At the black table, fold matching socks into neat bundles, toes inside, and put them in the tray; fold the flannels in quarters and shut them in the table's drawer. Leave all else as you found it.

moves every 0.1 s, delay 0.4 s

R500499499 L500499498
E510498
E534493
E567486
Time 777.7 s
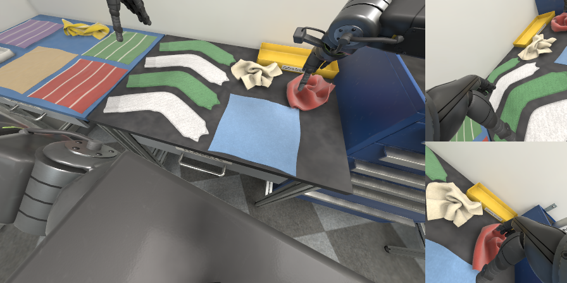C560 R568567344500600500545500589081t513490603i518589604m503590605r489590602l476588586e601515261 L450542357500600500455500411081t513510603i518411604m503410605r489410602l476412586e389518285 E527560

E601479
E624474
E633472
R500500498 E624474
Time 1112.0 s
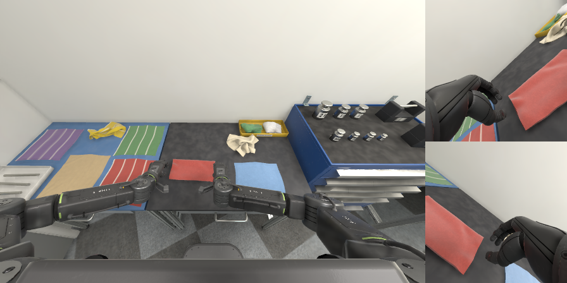C550 R504656333493594534505466594020t513523605i520556606m506555605r492534555l482533550e579611276 L442656335502594534496534406019t513476604i520445605m505445605r492466555l482467550e384584263 E500550

R520496508501491499500 L514499505498513501500t500508500
R521496509501490499500 L515499506498515501500
R522495509501488499500 L516500506498516501500
R522495510500487499500 L517500506498517501500
R523495511500486499500 L519500506497518501500
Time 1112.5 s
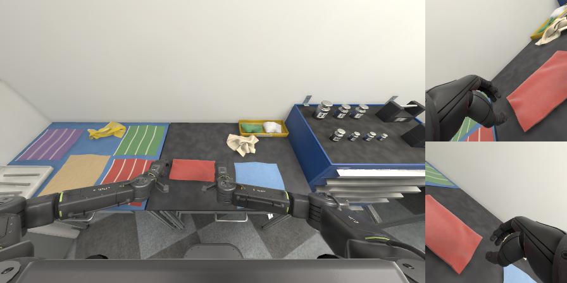C550 R508655335491594534497466594020t513523605i520556606m506555605r492534555l482533550e585608277 L445656336504595532486533406038t513485605i520435605m505435605r492466555l482467550e385584264 E500550

R524495511500486498500 L520499506497519502500
R525495512501485498500 L522500506497520502500
R525495512501485498500e524475502 L522500506497521502500
R525495512501484499500e523473503 L524500506496522501500
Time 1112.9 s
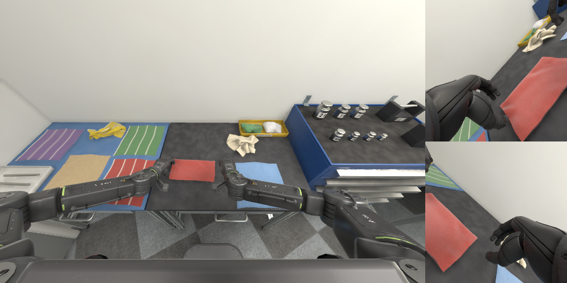C550 R515654338488594533484465592020t513523605i520556606m505555605r492534555l482533550e593603277 L450656338509595529468530410040t513487605i520434605m505434605r492466555l482467550e386583267 E500550

R524495512501484498500 L524500506496523501500
R524496512500484498500 L525500506496523501500
R522496513500483498500 L525500506497523502500
R521495512500483498500 L526500506497523503500
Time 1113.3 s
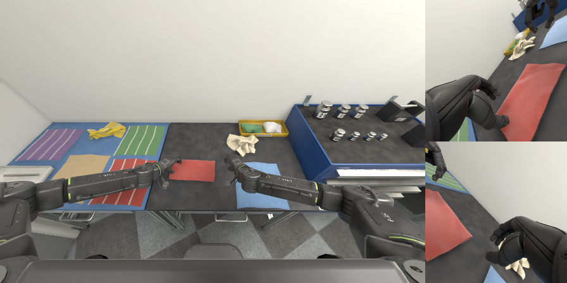C550 R522652342485594532468465588020t513523605i520556606m505555605r492534555l482533550e601595277 L457656340512597523447526419040t513487605i520434605m505434605r492466555l482467550e388580274 E500550

R520495512501483499500 L526501505497523504500
R520495512501483500500 L526502505497523505500
R519496512501483501500 L526503504498522506500
R518496511501484501500 L526504504498522506500
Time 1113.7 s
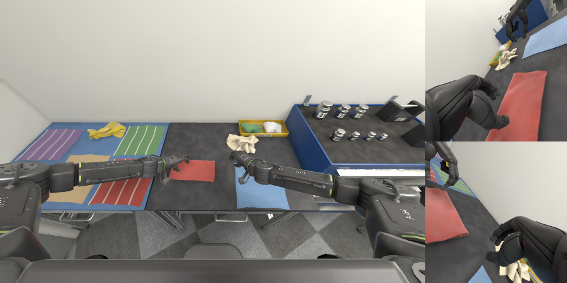C550 R529651346481594529451466580020t513523605i520556606m505555605r492534555l482533550e607587278 L466657342516598515428522434040t513487605i520434605m505434605r492466555l482467550e394574285 E500550

R516496510501484501500 L526505504498521506500
R515496510500485501500 L526505503498521506500
R514496510500485501500 L525506503498520505500
R513496509500486500500 L525506502499519505500
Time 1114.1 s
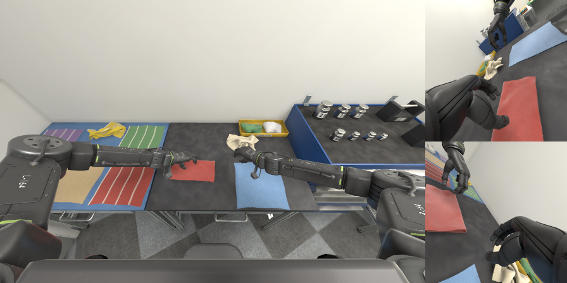C550 R535650350476594526437465569020t513523605i520556606m505555605r492534555l482533550e609580281 L474658344513599509412516454040t513487605i520434605m505434605r492466555l482467550e406566298 E500550

R511497508501486500500 L524506502499518505500
R509497507501487500500 L523506501499517505500e538505511
R508498507500488501500 L521506501499516504500e533509507
R507497507500489501500 L519506500499515504500e529513505
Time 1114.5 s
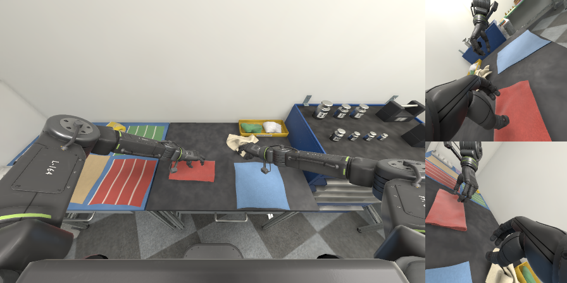C550 R539649354471593522426464557020t513523605i520556606m505555605r492534555l482533550e608574285 L482660345509600504403510476040t513487605i520434605m505434605r492466555l482467550e420563306 E500550

R506498505500490500500 L517506500499513503500e526513503
R505498504500491500500 L515505500499511503500e524512502
L510503499499508502500e517510501
R501498501 L506501499
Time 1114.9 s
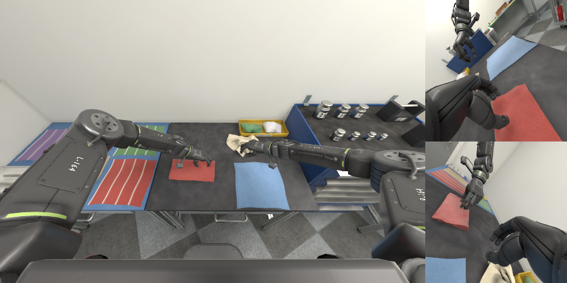C550 R542649356467593518419463546020t513523605i520556606m505555605r492534555l482533550e605572288 L489663345505600501400505494040t513487605i520434605m505434605r492466555l482467550e431565309 E500550

hold
hold
hold
hold
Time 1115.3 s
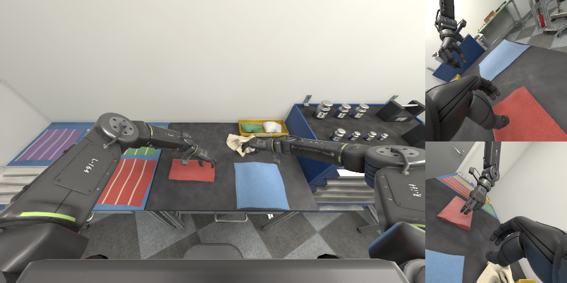C550 R544648357466593515416462539020t513523605i520556606m505555605r492534555l482533550e603572290 L493664346502600500400502505040t513487605i520434605m505434605r492466555l482467550e437567309 E500550

hold
L498499499
R498499499 L497499498
hold
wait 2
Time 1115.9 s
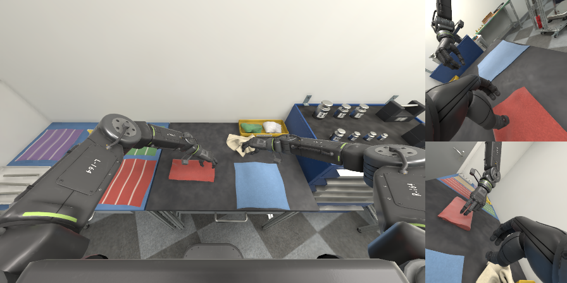C550 R544648358466593515416463539020t513523605i520556606m505555605r492534555l482533550e603572290 L493664346502600500400502505040t513487605i520434605m505434605r492466555l482467550e437567309 E500550

hold
hold
R499499499
Re500503500 L499499499e500501500
Re501504500 Le499502501
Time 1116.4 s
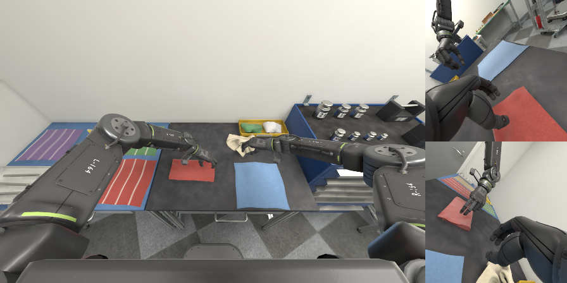C550 R543648358466593515416463539020t513523605i520556606m505555605r492534555l482533550e603572290 L493664346502600500400502505040t513487605i520434605m505434605r492466555l482467550e437567309 E500550

Re503505500 Le498502502
R499498499e503504500 L499498499e497502502
Re504505500 Le497502502
Re504506500 L499498499e496502502
Re505507500 Le496504502
Re505508499 Le496504501
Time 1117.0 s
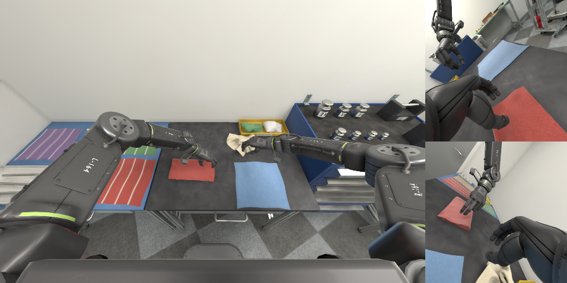C550 R543645358466593515416463539020t513523605i520556606m505555605r492534555l482533550e604569290 L493661346502600500400502505040t513487605i520434605m505434605r492466555l482467550e436564310 E500550

Re505507499 Le496504501
Re505508499 Le497504501
Re505509499 Le497505500
Re505509498 Le497506499
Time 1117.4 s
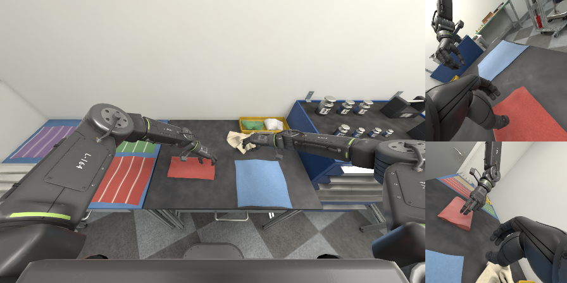C550 R543639358466593515416463539020t513523605i520556606m505555605r492534555l482533550e606565289 L493655346502600500400502505040t513487605i520434605m505434605r492466555l482467550e434559310 E500550

Re504510498 Le496506498
Re503510498 Le497507498
Re503510498 Le497507498
Re502509498 Le498507498
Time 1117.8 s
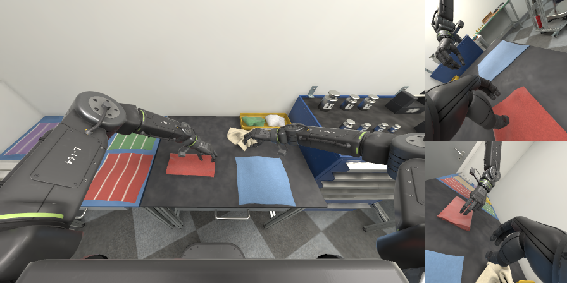C550 R543629358466593515416463539020t513523605i520556606m505555605r492534555l482533550e608558288 L493645346502600500400502505040t513487605i520434605m505434605r492466555l482467550e433550310 E500550

Re501509498 Le499507498
R499500499e501509499 Le499507497
Re501508498 L499500499
Re500507499 Le500506498
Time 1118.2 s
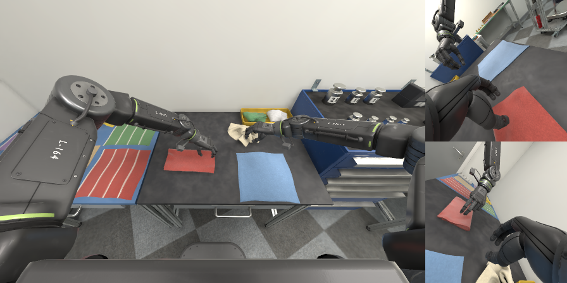C550 R543621358466593515416463539020t513523605i520556606m505555605r492534555l482533550e610553287 L493637346502600500400502505040t513487605i520434605m505434605r492466555l482467550e431543310 E500550

hold
R499500498
Re499503501 L499500499e500504500
hold
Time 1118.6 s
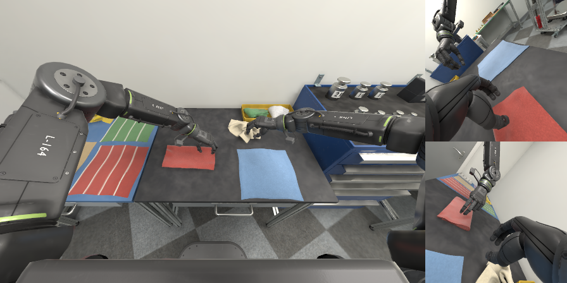C550 R543613358466593515416463539020t513523605i520556606m505555605r492534555l482533550e611547286 L493629346502600500400502505040t513487605i520434605m505434605r492466555l482467550e431536309 E500550

hold
hold
hold
L500505499
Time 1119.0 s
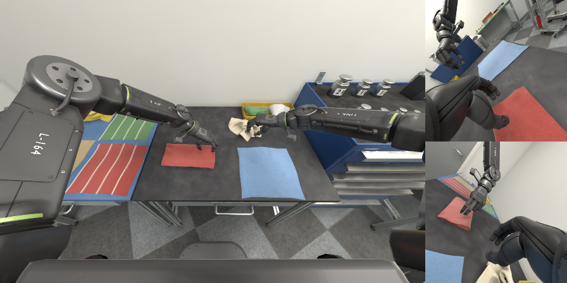C550 R543611358466593515416463539020t513523605i520556606m505555605r492534555l482533550e611546286 L493627346502600500400502505040t513487605i520434605m505434605r492466555l482467550e431535308 E500550

L500511498
L499518498e497521503
L499521498e495525503
L498524499e493529502
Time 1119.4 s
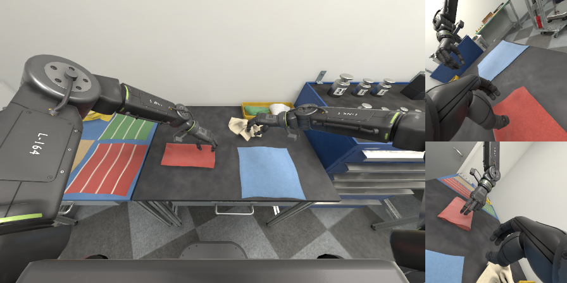C550 R543611358466593515416463539020t513523605i520556606m505555605r492534555l482533550e611546286 L493628346502600500400502505040t513487605i520434605m505434605r492466555l482467550e431535308 E500550

R499499499 L499524499501499500500e496527502
L499522499e497524501
L499518498e497522501
L499512498e499516501
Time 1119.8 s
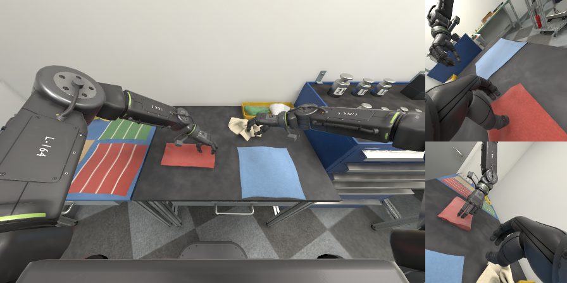C550 R543611358466593515416463539020t513523605i520556606m505555605r492534555l482533550e611546286 L493633346502600499400502505040t513487605i520434605m505434605r492466555l482467550e430542309 E500550

Le499509500
hold
hold
L498504499t500496500i500503500m500502500
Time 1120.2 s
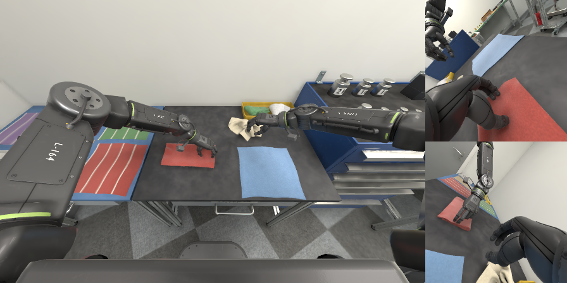C550 R543611358466593515416463539020t513523605i520556606m505555605r492534555l482533550e611546286 L493640346502600500400502504040t512487604i520434605m505434605r492466555l482467550e428549310 E500550

L497504499t500494500i500505500m500504500
L496504499
L495504499i500505500m500504500e495508499
L495504499t500495500i500505500m500504500
L495503499i500505500m500504501
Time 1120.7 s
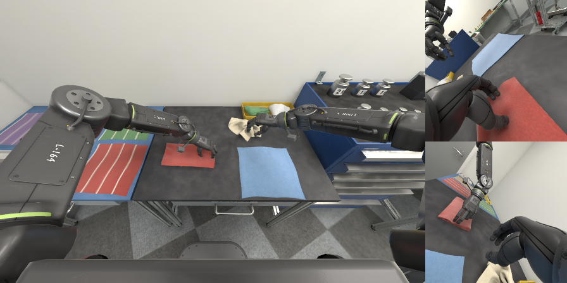C550 R543611358466593515416463539020t513523605i520556606m505555605r492534555l482533550e611546287 L492640346502600501400502504036t512485604i520436605m505437605r492466555l482467550e428549310 E500550

L495503499t500496500i500505500m500504501
L495504499t500496500i500505500m500504500
L495504499t500496500i500505500m500505500
Lt500496500i500505500m500505500
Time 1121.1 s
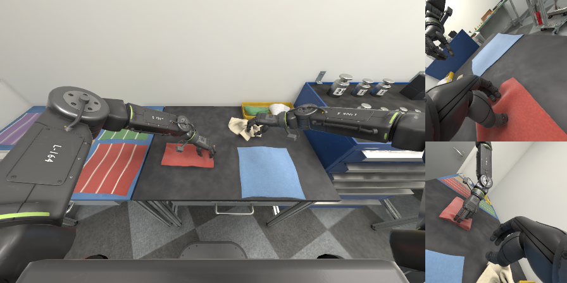C550 R543611358466593515416463539020t513523605i520556606m505555605r492534555l482533550e611546287 L491640346502600500400502504028t513481604i520441605m505441605r492466555l482467550e426550309 E500550

L495503499t500496500i500506500m500504500
L495503499t500496500i500506500m500505500
L495503499t500496500i500506500m500505500
L495504499t500496500i500507499
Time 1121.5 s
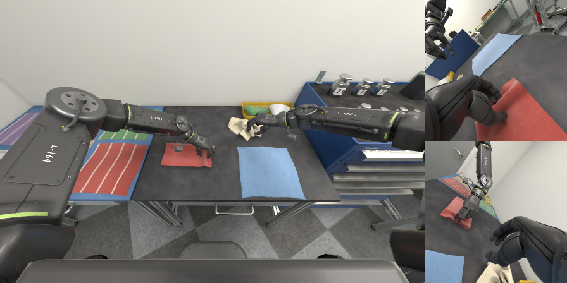C550 R543611358466593515416463539020t513523605i520556606m505555605r492534555l482533550e611546287 L490640346502600500400502504020t513478604i520445605m505445605r492466555l482467550e425550309 E500550

Lt500495500i500507499m500505500
Lt500495500i499503499m500505500
L497504498t500494500m500506500
Lt500498499m500504499
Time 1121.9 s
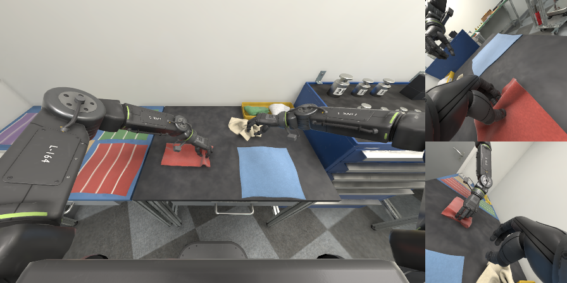C550 R543611358466593515416463539020t513523605i520556606m505555605r492534555l482533550e611546287 L489639346502600500400502504012t513475605i521451606m505450605r492466555l482467550e425550309 E500550

Lt500491498i499506499m499504498
Lt501485495i499509497m499507496r500500498l500500498
L497502499t502481494i498511497m499509496l501500498
L496498499500500499500r500500498
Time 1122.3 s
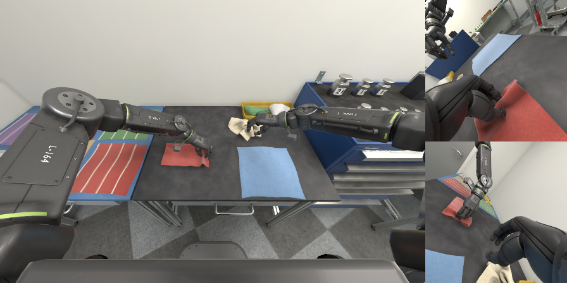C550 R543611358466593515416463539020t513523605i520556606m505555605r492534555l482533550e610546287 L489639346502600501400502504010t513474606i520451606m506452606r492466555l482467550e424550309 E500550

L494494499r500500498l501500498
L493489499500500498500r500500498
R499499499 L493485499500500497500t502482494i498509497r500500498l500500498
L493483499r500500498l500500498
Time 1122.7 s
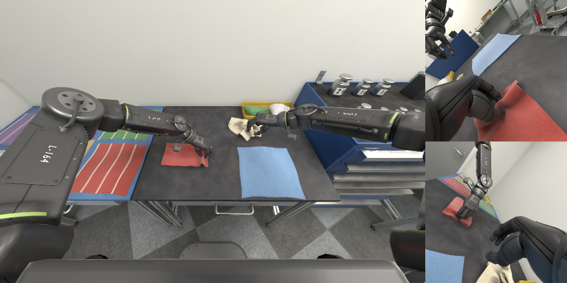C550 R543611358466593515416463539020t513523605i520556606m505555605r492534555l482533550e611546286 L489639346502600500400502504006t512472605i520454606m505454605r492466553l483467548e424549309 E500550

L493483499500500497500r500500498
L494485499i498509496m500508496r500500498l500500498
L495489499499501498500r500500498
L497493499l500499499
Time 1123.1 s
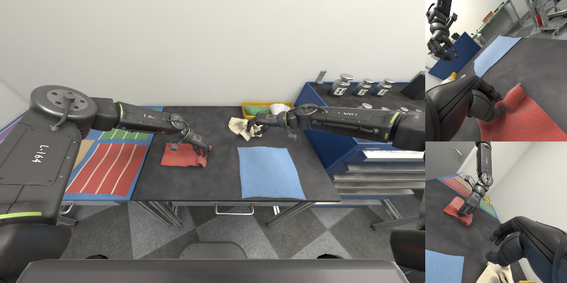C550 R543611358466593515416463539020t513523605i520556606m505555605r492534555l482533550e611546286 L487635346505600500400505504005t512472605i520455606m505454605r492466551l482467546e421547307 E500550

Lr500499498l500499499
hold
Ll500499499
Lr499499499
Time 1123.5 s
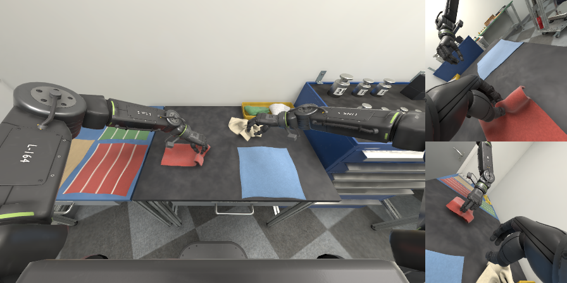C550 R543611358466593515416463539020t513523605i520556606m505555605r492534555l482533550e611546286 L485631346507600500400507505005t512472605i519455605m506454605r492466549l482467544e418546306 E500550

L499499499
L496494499500500498500
L492489499500500496500r500499500
L488485500500499495500
L485483500500500494500
L483482500500500493500
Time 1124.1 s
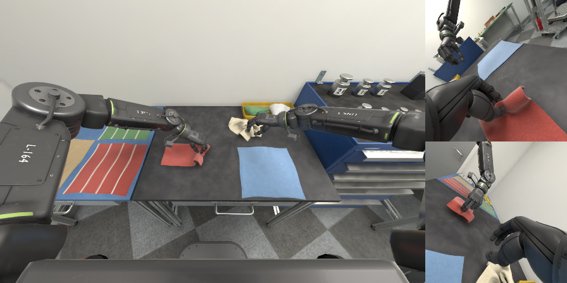C550 R543611358466593515416463539020t513523605i520556606m505555605r492534555l482533550e611546286 L485631346507600499400507505005t512472605i519455605m506454605r491465547l482465543e418545306 E500550

L482483500500500492500
L480487500500500492500
L478491501499500491500
L477494501499500491500
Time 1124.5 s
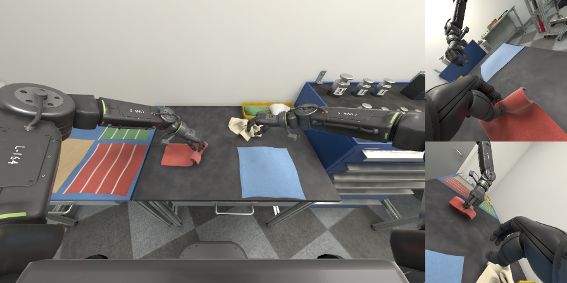C550 R543611358466593515416463539020t513523605i520556606m505555605r492534555l482533550e611546286 L482627346512599500401512504005t512472605i519455605m506454605r492464547l482465543e412545303 E500550

L476496501499500490500
L475497501499500490500i499509497
L475498501500500490500
L476499501500500490500
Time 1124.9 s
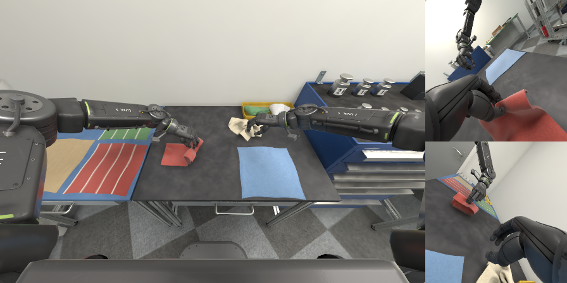C550 R543611358466593515416463539020t513523605i520556606m505555605r492534555l482533550e611546286 L475622347523597499403523504005t512471605i519455606m506454605r492464547l482465543e405548299 E500550

L477501501500500490500t501482494
L479504501499500490500
L480508501499500491500
L483512500499500491500
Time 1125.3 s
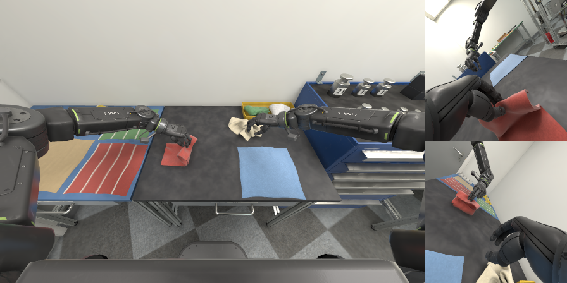C550 R543611358466593515416463539020t513523605i520556606m505555605r492534555l482533550e611546286 L467621347533594499406533504004t513471605i521455606m506454606r492464547l482465543e399552295 E500550

L484516500500500492500m498509496
L486516500500500493500
L488515500500500494500
L493510499
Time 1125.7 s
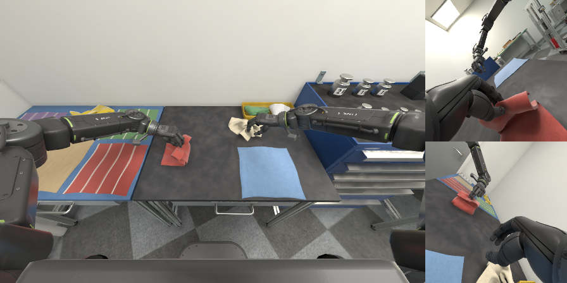C550 R543611358466593515416463539020t513523605i520556606m505555605r492534555l482533550e611546286 L461623348543590498410543504004t513471605i521455606m506453606r492464547l482465543e397558293 E500550

hold
L499501499
hold
hold
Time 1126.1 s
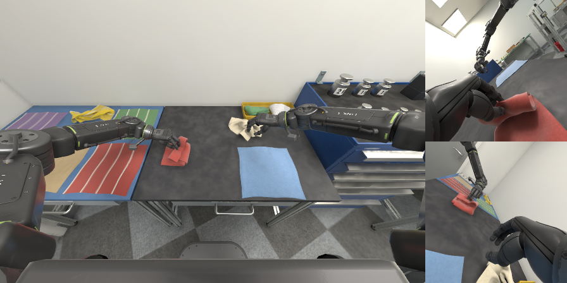C550 R543611358466593515416463539020t513523605i520556606m505555605r492534555l482533550e611546286 L458628348549587498413549504004t512471605i521456606m505454606r492464547l482465543e398564292 E500550

L500502499500500502500
L501505499500500504500
L502508499501500506500
L502510499501500507500
L501510499501500506500
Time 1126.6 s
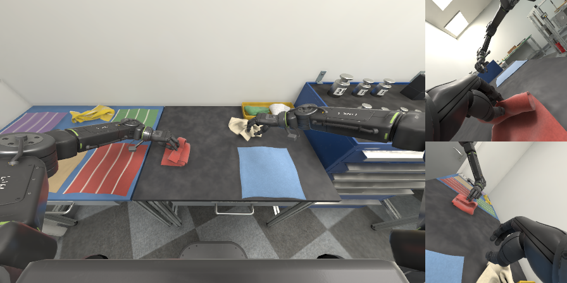C550 R543611358466593515416463539020t513523605i520556606m505555605r492534555l482533550e611546286 L457629348549587498413549504004t512471605i521456606m505454606r492464547l482465543e398565292 E500550

L501509499500500506500
hold
hold
hold
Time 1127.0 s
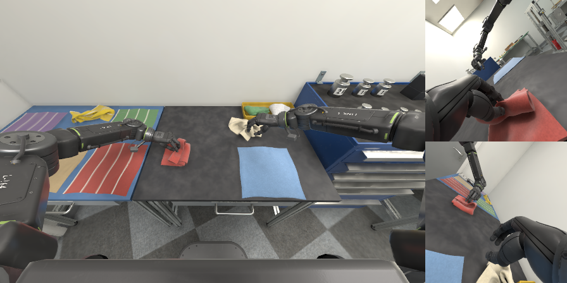C550 R543611358466593515416463539020t513523605i520556606m505555605r492534555l482533550e611546286 L457633348543590498410543504004t512472605i520456606m505454606r492464547l482465543e399564293 E500550

hold
hold
L500500499
L501500499
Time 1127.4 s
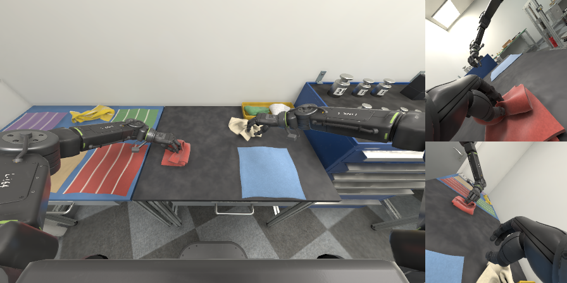C550 R543611358466593515416463539020t513523605i520556606m505555605r492534555l482533550e611546286 L457634348541591498409541504004t512472605i520456606m505454606r492464547l482465543e399564293 E500550

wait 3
L500500499501500501500m500508496
L500501499501500503500t502487495i498504498m500504497r500500501l500500501
L499501499501500504500t501498498i499495499m501495499r500502505l500501502
L498501499500500504500t501505499i500487500m501490499l501502506
L498501499500500504500t501507500m500490500r500502506l500501504
L497501499500500504500t500508500i500490499m500492500
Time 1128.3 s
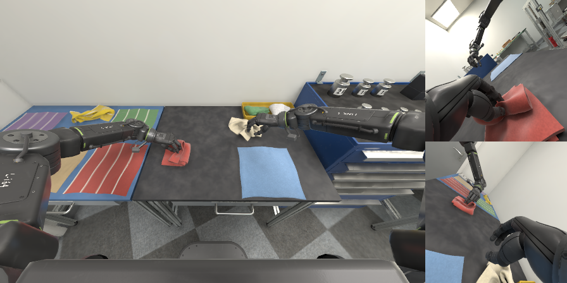C550 R543611358466593515416463539020t513523605i520556606m505555605r492534555l482533550e611546286 L458634348539592499408539504005t512472605i520455606m505454605r492464548l482465543e399564294 E500550

L495502499500500505500t500504500i500497499m500497500r500500503l500500501
L491502499501500507500t500501500i499500500l501501502
L486503499501500508500i500501500
L482502500501500508500t500495499i500499500
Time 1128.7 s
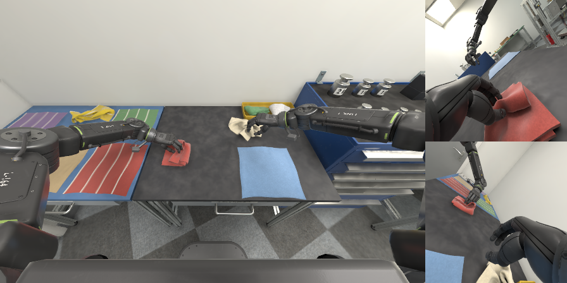C550 R543611358466593515416463539020t513523605i520556606m505555605r492534555l482533550e611546286 L457635348536593498407536504021t513477604i520443605m505444605r492466554l482467548e399562294 E500550

L480502500500500508500t501490498i500502499m500503499r500500498l500499499
L479501500500500508500t501486496i499504499m500506498l500500498
L479501500500500507500t501487497i499505499r500500497l501500498
L479500500500500506500t500492498l501500498
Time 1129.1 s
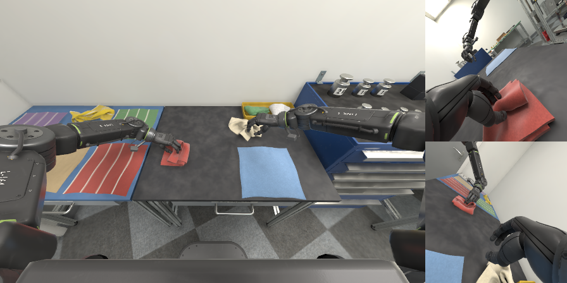C550 R543611358466593515416463539020t513523605i520556606m505555605r492534555l482533550e611546286 L453636348528596499404528504023t513478604i520442605m505443605r492466555l482468550e399560294 E500550

L479500500500500504500t500498500i500502500m500502500r500500498l501499498
L479500500500500504500t500501500i500501500r500500498l500500498
L479500500t500502501m500501500r500500498l500500498
L480499500501500503500t500503501i500500501m500501500r500499498l500499499
